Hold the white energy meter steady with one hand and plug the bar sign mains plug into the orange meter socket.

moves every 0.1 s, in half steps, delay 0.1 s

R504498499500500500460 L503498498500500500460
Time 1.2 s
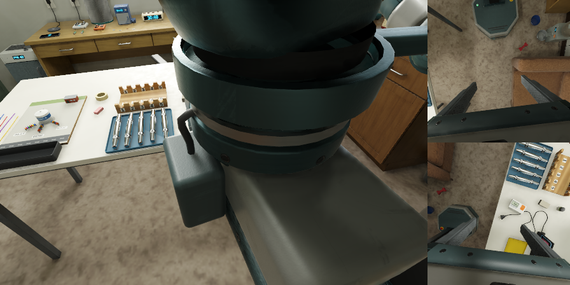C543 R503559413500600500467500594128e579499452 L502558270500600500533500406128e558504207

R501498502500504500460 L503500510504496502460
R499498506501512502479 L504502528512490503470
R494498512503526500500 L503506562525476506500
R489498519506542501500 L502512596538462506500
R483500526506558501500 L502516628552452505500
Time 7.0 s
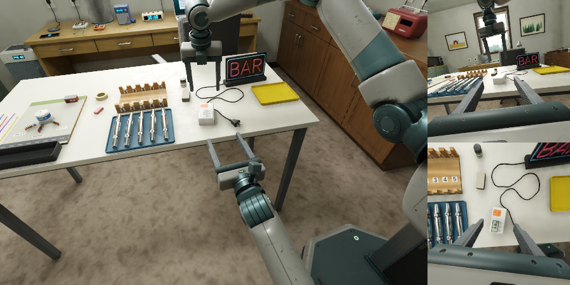C543 R485607439500599517600500500086e569524436 L500620384472498596596500528086e556634243

R503550498e494556499 L504550499e500552503
R503548498e494556499 L504548499e500552503
R502542499e495554497 L504542499e498550504
R502532499e496548495 L504532499e497544502
R502520499 L503520500e497528502
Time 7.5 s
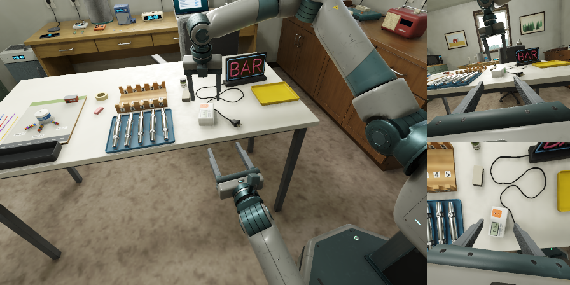C543 R485618439500599517600500500086e569535436 L500631384472498596596500528086e556645243

hold
hold
hold
R504510502
R504522505 L503498498
R502542509
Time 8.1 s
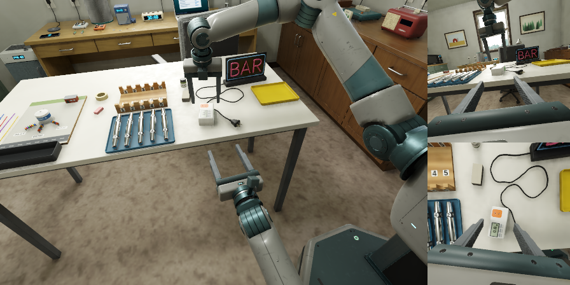C543 R485619439500599517600500500086e569537436 L500631384472498596596500528086e555646243

R502556512
R502564512500502500500
R503560510
R502546506
R502530503
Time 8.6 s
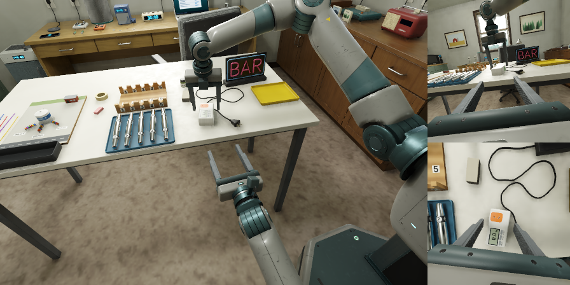C543 R485631442500599517600500499086e567543439 L500631384472498596596500528086e556646243

R501514502
hold
R503500500
hold
hold
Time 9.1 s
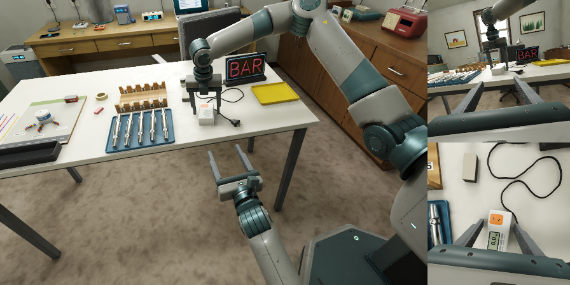C543 R485634442500599517600500499086e567544440 L500631384472498596596500528086e556646243

R502498499500500500460
R502498499500500500460
R502498499500500500460
R504498499500500500490
R505498496500498500490
R508496481500494500490
R510494461500490500500 L503498500
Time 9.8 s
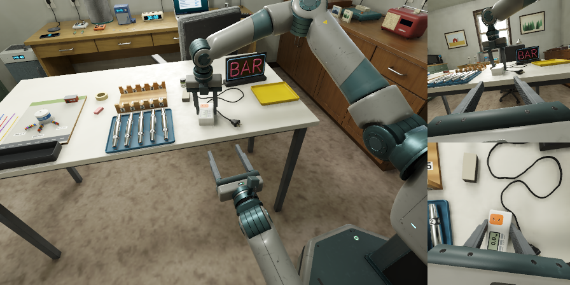C543 R485634442500599517600500500060e567544440 L500631384472498596596500528086e556646243

R513494439500484500500 L502498509e502506516
R516494424500480500500 L498500520e505510529
R520496413500476500500 L491500537497498500500e508512552
R521496407500474500500 L487502554494498499500e505502567
R521496407500474500500e494478479 L484504564493496498500e501490576
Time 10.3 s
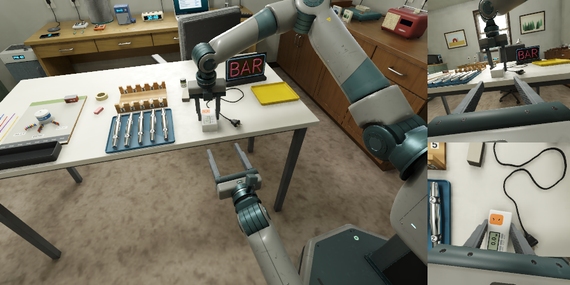C543 R488634428498598518599500513060e568540437 L499632388472499596596500528086e556648250

R520496410500476500500e491480479 L481506566493496498500e498478575
R519498421498480501500e491484482 L485506555e494472561
R516500434497482500500 L488504540e494472543
R512500457 L495500522
hold
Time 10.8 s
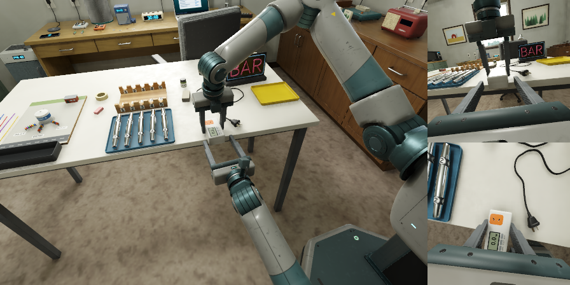C543 R492634412495598517596500528060e567536434 L495633399471503596596500529086e555643261

R504498492500498500500
hold
hold
L504498499500500500460
L504498499500500500460
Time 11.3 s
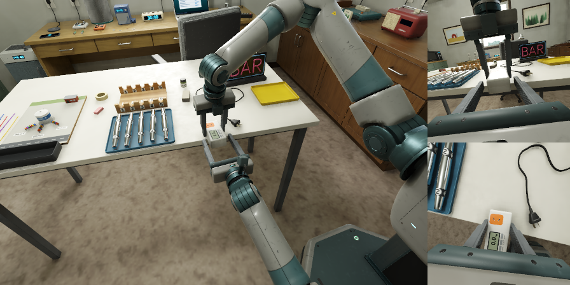C543 R492634410495598517595500530060e567535434 L495633400470503595595500530086e555643261

L504498499500500500460
L503496498500500500460
R502498499500500500518 L503496498500500500490
L503496498500500500490
L503496498500500500490
hold
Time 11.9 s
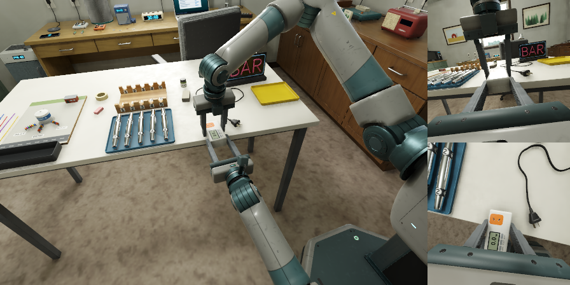C543 R492634410495598517595500530060e567536433 L495633400470503595596500530060e555642261

hold
hold
R504496499
R504486499
R504472499
R503452500499498498500
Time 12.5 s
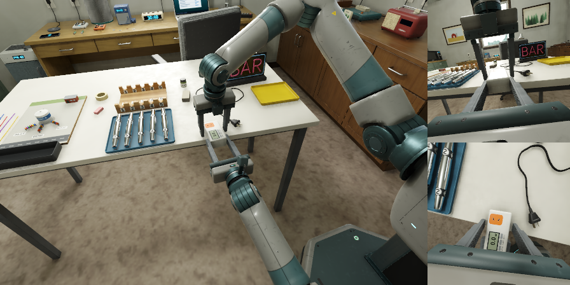C543 R492633410495598517595500530078e567535433 L495633400470503595596500530060e555642261

R507436502493496495476
R517438512484490487500
R531450524473482476500 L502498499
R546466535460470465500 L496512495496498498500
R556486542448462460500
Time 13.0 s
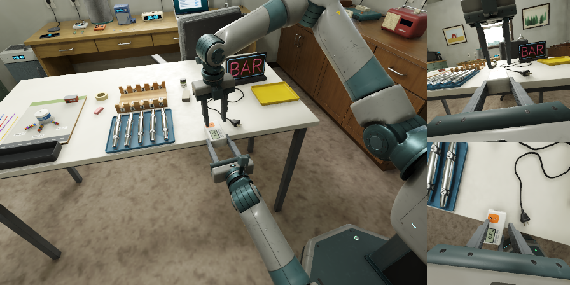C543 R496622414506600504592493539054e571539439 L495633400470503595596500530060e555642261

R563502547438458457500
R564506549434458458500
R563506547432462462500
R560504544435466467500
R550504534447474475500
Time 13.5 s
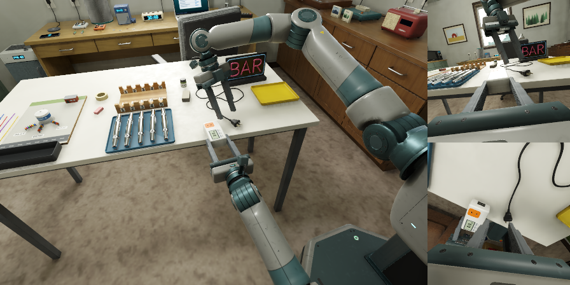C543 R508623424537586466574494566054e568561450 L495633400470503595595500530060e555642261

R537502524461480483500
R523500513477488490500
hold
hold
hold
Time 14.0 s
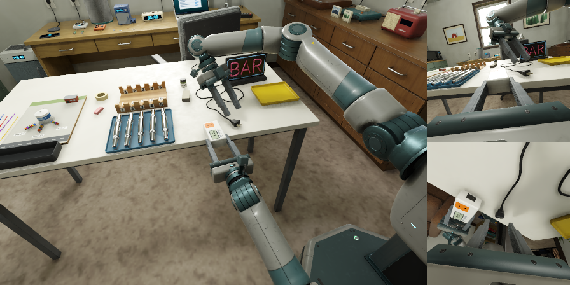C543 R512624427547576455568501573054e566568451 L495633400470503595595500530060e555642261

R503498500
hold
R504502499
R506510498
R509524495
R511538494501502502500
R511546491
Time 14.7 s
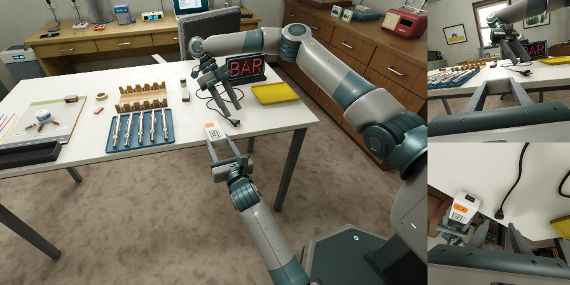C543 R513626427547576455568501573054e566570452 L495633400470503595595500530060e555642261

R511548491
R509540493
R508530494
R505518496
hold
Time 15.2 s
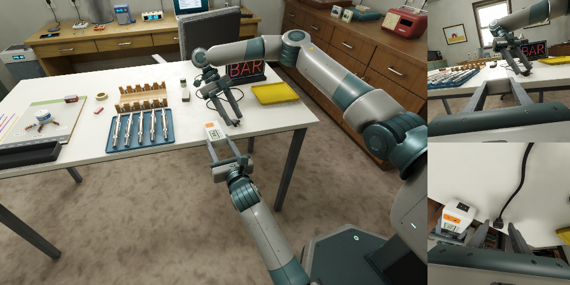C543 R514635426547576455569501573054e568575454 L495633400470503595595500530060e555642261

hold
R504498499
hold
hold
R504496499500500500460
R504498499500500500460
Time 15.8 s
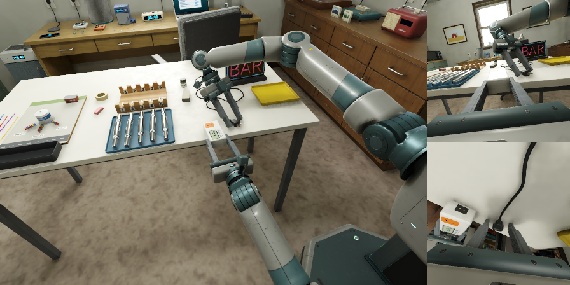C543 R514636426547576455569501573036e568576454 L495633400470503595595500530060e555642261

R504498499500500500464
hold
R503494498
R503486498
R502470499
R499448498
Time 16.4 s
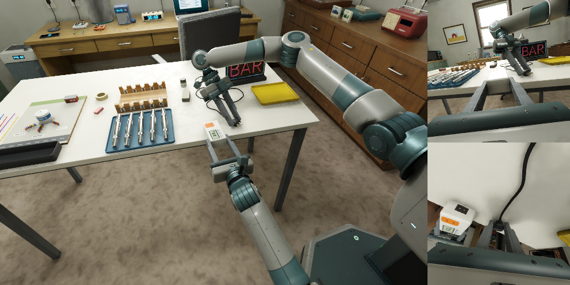C543 R514635426547576455568501573031e568575454 L495633400470503595595500530060e555642261

R498426497
R493410495503500500500
R488404494507500502500
R474412493522502505500e479414458
R455426492539506510500e474398444
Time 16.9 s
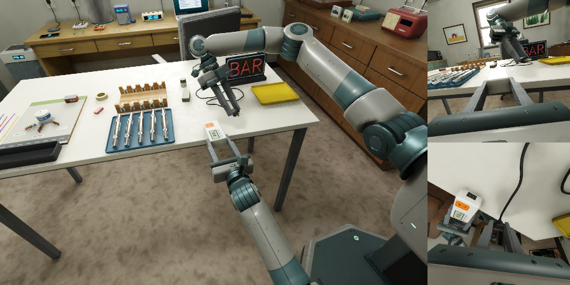C543 R512619425546578457569500573031e566563450 L495633400470503595595500530060e555642261

R433444489561510518500
R417458489577514526500
R413470487586516534500
R419480485589518542500
R437494481588518547500
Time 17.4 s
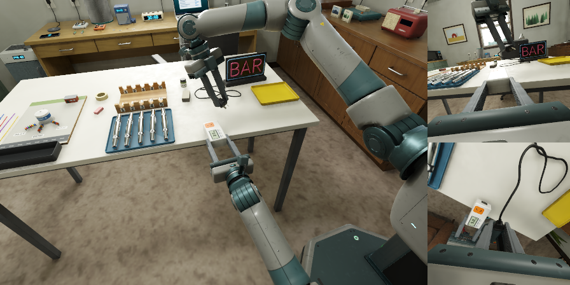C543 R497610423530595496576478561031e561538433 L495633400470503595595500530060e555642261

R457508478587518551500e509414424
R477522475582516555500e504452453
R488530472577514559500e487490480
R494532469571512561500e464514487
R495530471564510562500e443520476
